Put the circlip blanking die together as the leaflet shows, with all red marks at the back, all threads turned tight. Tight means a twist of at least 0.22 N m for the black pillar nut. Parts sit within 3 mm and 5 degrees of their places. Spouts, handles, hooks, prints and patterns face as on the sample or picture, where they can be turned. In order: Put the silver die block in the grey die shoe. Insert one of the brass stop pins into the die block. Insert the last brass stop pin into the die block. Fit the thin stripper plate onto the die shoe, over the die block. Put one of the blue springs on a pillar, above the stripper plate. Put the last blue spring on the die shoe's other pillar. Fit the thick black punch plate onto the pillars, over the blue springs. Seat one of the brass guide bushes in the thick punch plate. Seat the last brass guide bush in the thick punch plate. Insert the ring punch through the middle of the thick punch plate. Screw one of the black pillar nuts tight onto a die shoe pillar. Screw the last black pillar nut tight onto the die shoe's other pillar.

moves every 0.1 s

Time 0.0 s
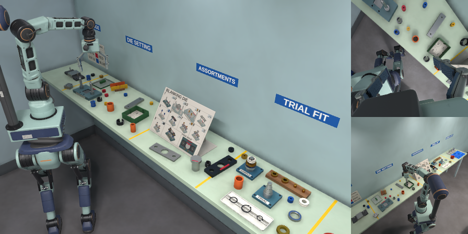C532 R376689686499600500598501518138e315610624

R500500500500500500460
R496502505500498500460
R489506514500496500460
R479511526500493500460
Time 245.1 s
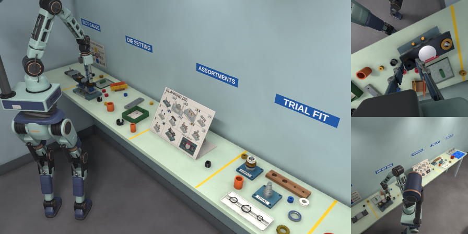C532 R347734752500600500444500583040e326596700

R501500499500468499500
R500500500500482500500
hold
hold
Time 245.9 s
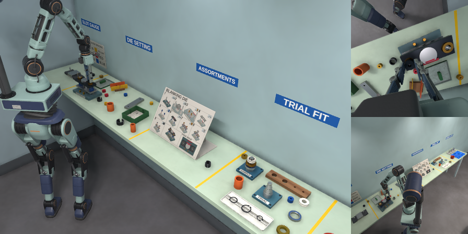C532 R347734752499600500443500582032e327597700

R500500501500551500500
R500500501500554500500
R500500502500556500500
R500500502500556500500
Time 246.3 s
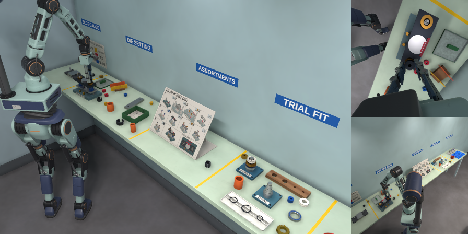C532 R347734752500600500520500598031e322596703

R501500502500554500500
R501500502500555500500
R502500501500555500500
R502500501500554500500
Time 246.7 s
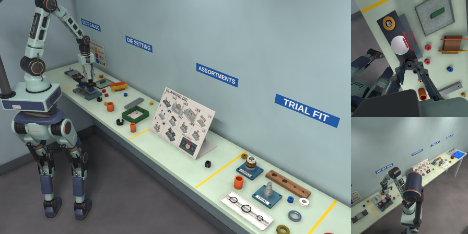C532 R347734752500600500580500560031e317595707

R502500501500555500500
R502500501500556501500
R502500500500554501500
R502500500500555501500
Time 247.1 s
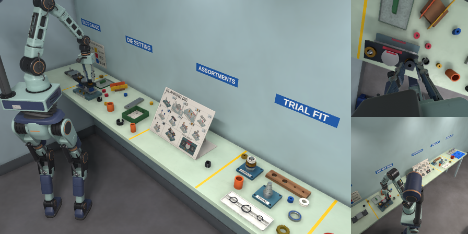C532 R347734752500600500596500472031e313595710

R502500500500555501500
R502500499500554501500
R502500499500555501500
R502500499500555501500
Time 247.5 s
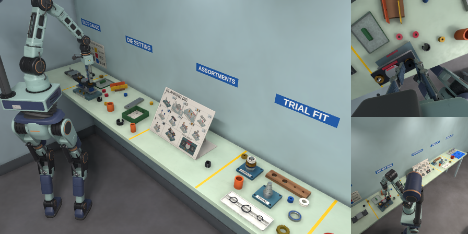C532 R348734752500600499545499411031e309596713

R502500498501555501500
R501500498501554500500
R501500498501555500500
R500500498500555500500
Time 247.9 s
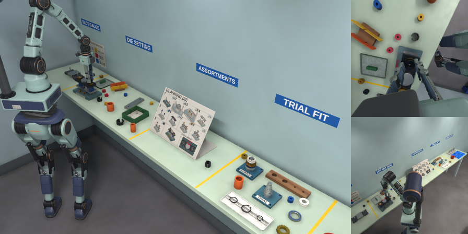C532 R348734752500600499466499406031e304597717

R500500498500555500500
R500500498500555500500
R499500498500555500500
R499500499500554500500
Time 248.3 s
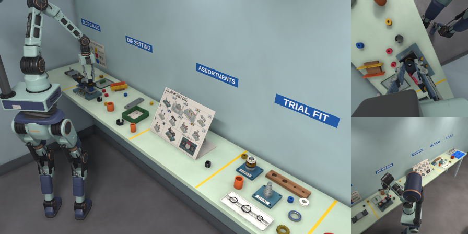C532 R348734751500600500408500461031e299598721

R499500499500555500500
R499500499499556500500
R499500500499553500500
R499500500499544500500
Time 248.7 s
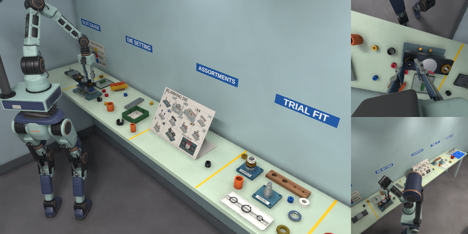C532 R347734751500600500405500531031e293601725

R499500500499534500500
R499500500499518500500
hold
hold
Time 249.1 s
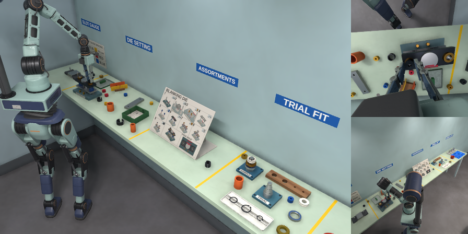C532 R347734751500600500419500559031e290602728

R500500500500486500510
R500500499500470500509
R501500499500457500500
R501500500500450500500
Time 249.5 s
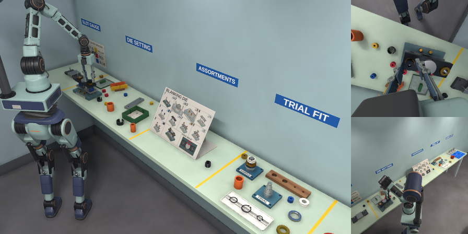C532 R347734751500600500401500515041e293600725

R501500500500447500500
R501499500500446500500
R502499500500446500500
R502500501501446500500
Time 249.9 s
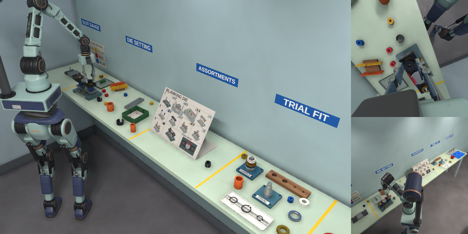C532 R348734751500600500421500439041e299598720

R501500501501446500500
R500500501500446500500
R501500501500446500500
R501500501500446500500
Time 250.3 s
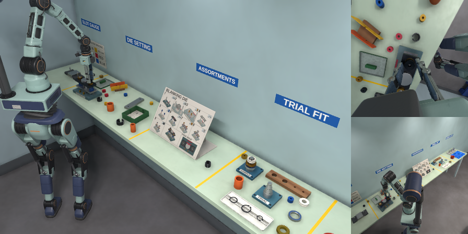C532 R348735752500600500491500400041e305597717

R500500501500446500500
R500500501501447500500
R500500501501447500500
R500500500500447500500
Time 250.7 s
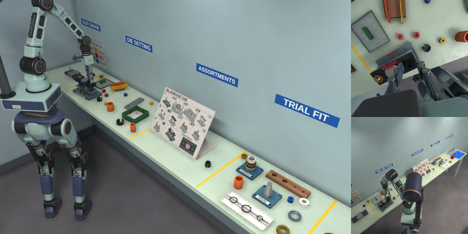C532 R348735752500600500565500424041e310596713

R499500501500446500500
R499500501500446500500
R499500500500446499500
R499500500500446499500
